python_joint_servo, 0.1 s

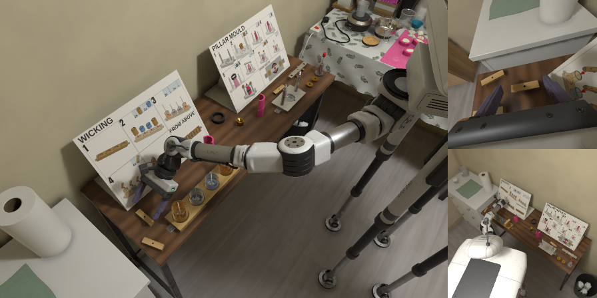R joints -51 93 111 60 128 67 -93, 902 416 56, 28 70 -66, 93 -37 0, 83. Torso joints 630. Base. Camera 528 782 961, 18 -58 -79, -96 -30 0
arm.servo_j([-0.896, 1.625, 1.941, 1.043, 2.237, 1.176, -1.619])
arm.gripper.move(0.083)
torso.move(0.630)
base.move(0.000, 0.000, 0.000)

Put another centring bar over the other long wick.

arm.servo_j([-0.884, 1.604, 1.947, 1.009, 2.244, 1.157, -1.614])
